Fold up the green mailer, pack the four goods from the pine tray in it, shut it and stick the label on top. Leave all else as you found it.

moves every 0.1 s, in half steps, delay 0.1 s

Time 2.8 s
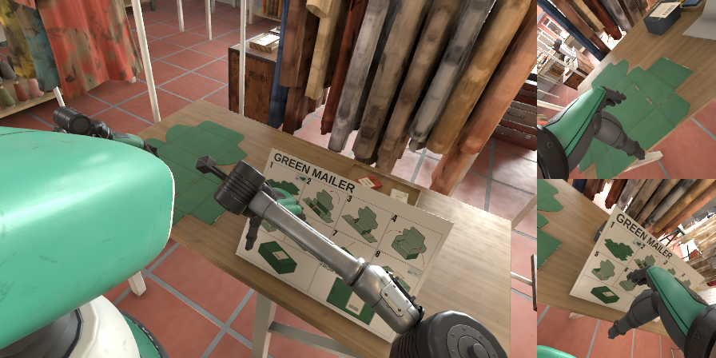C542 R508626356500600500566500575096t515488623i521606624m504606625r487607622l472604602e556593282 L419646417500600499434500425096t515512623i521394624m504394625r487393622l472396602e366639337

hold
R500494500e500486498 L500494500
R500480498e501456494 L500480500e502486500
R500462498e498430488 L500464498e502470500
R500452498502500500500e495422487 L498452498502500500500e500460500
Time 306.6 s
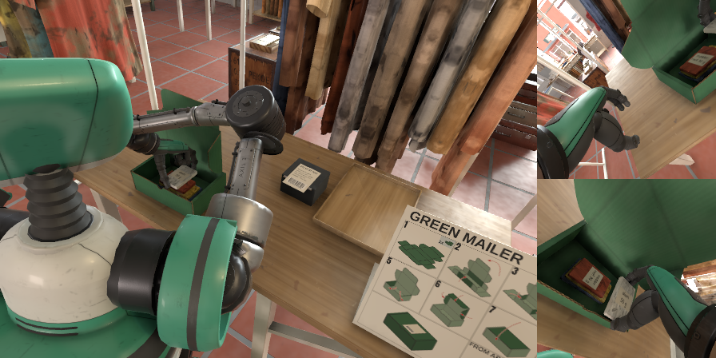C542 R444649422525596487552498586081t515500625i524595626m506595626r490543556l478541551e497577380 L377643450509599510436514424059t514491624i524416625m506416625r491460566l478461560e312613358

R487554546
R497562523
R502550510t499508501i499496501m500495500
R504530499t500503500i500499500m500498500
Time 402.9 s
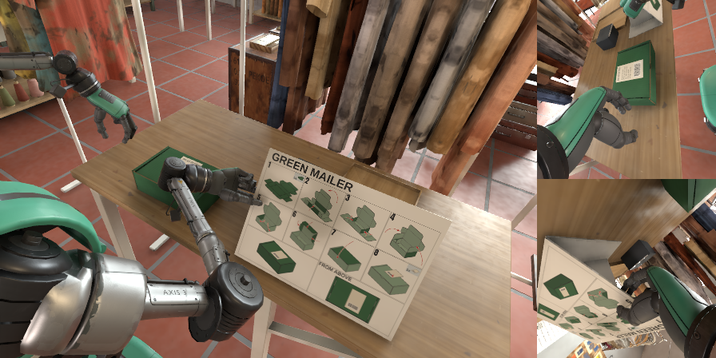C542 R503640391594510467524550583026t515526624i523567625m506567625r491540565l478539559e491622314 L397636443486599499401486497040t515481625i524426625m506426625r490460566l479461559e305578408

Rl500500501
R496500503500498500500
R476500511500492500500
R453498520500486500500
R444494518500480500500
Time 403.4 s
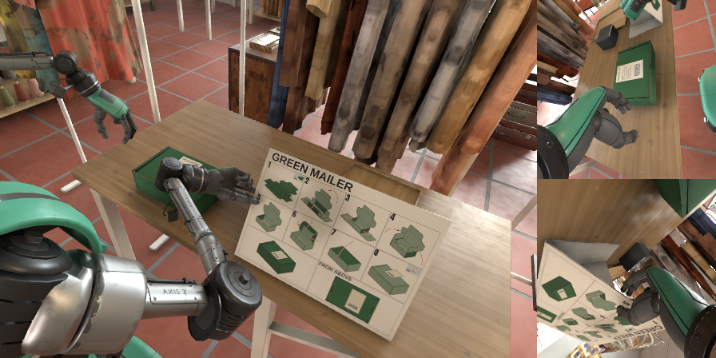C542 R499641392595510471521550584026t515526624i523567625m506567625r491540566l478539559e490622314 L398636443486599499401486497040t515481625i524426625m506426625r490460566l479461559e305578408

R448488507500476500500
R452482487500470500500
R456476474500466500500
R457474470500466500500
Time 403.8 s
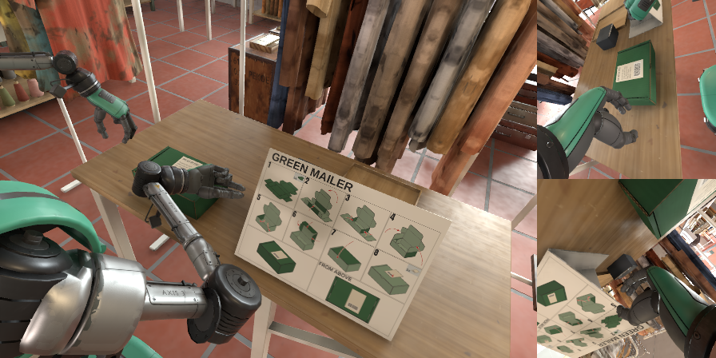C542 R488637393599510491503550586026t515526624i523567625m506567625r491540566l478539559e490623313 L397636443486599499401486497040t515481625i524426625m506426625r490460566l479461559e305578408

R461474471500468500500
R476484482500480500500
R493494493
hold
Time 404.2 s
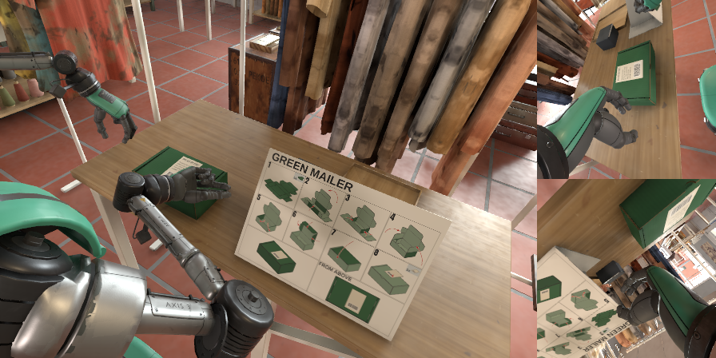C542 R482633389599510510487550586026t515526624i523567625m506567625r491540566l478539559e495621305 L397636443486599499401486497040t515481625i524426625m506426625r490460566l479461559e305578408

hold
hold
hold
hold
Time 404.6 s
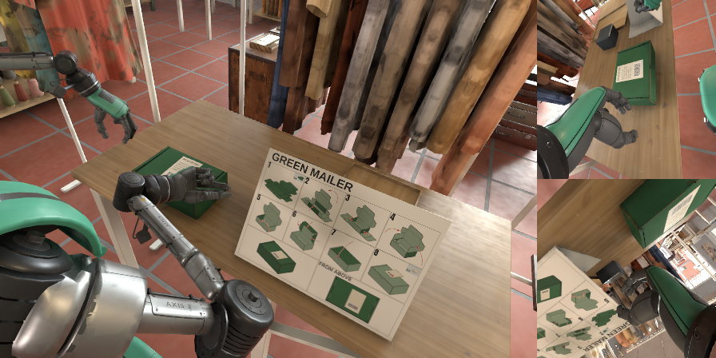C542 R482633389599510509487550586026t515526624i523567625m506567625r491540566l478539559e495621305 L397636443486599499401486497040t515481625i524426625m506426625r490460566l479461559e305578408

R500498498
hold
hold
hold
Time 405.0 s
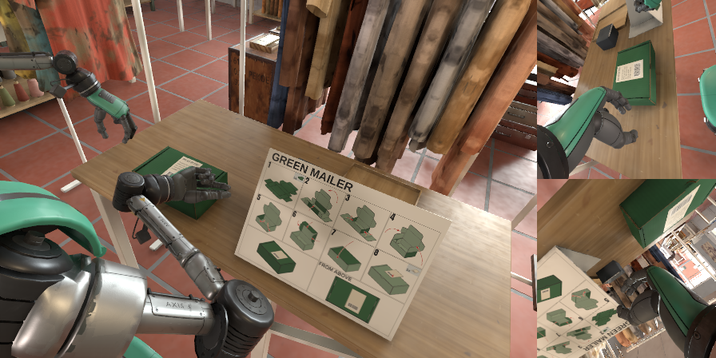C542 R482633388599510509487550586026t515526624i523567625m506567625r491540566l478539559e495621305 L397636443486599499401486497040t515481625i524426625m506426625r490460566l479461559e305578408

hold
hold
hold
hold
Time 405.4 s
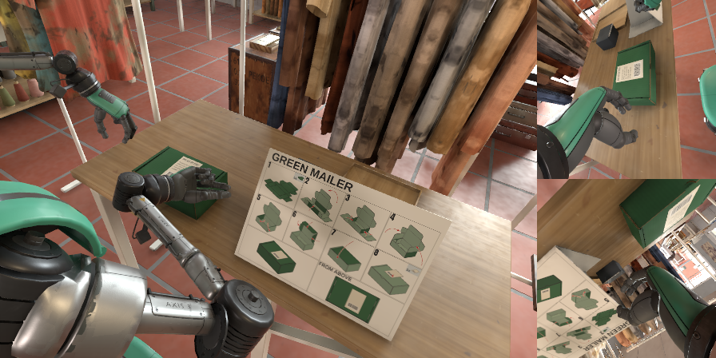C542 R482633388599510509487550586026t515526624i523567625m506567625r491540566l478539559e495621305 L397636443486599499401486497040t515481625i524426625m506426625r490460566l479461559e305578408

done
